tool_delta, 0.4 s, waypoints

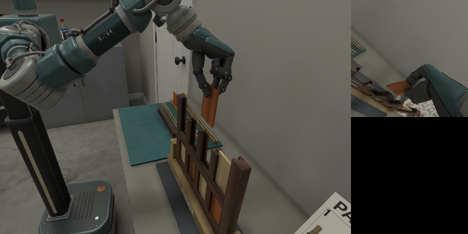R 86 189 444, 8 97 -24, 95 0 33, 1, tips 15 37 124, 24 53 125, 6 53 125, -10 43 55, -22 42 51. Base. Camera 571, 1 51 86, 100 -1 0

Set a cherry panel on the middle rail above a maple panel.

R457483522500500500499t502512496i498493497m500495498r500500500l500500500 B500500500
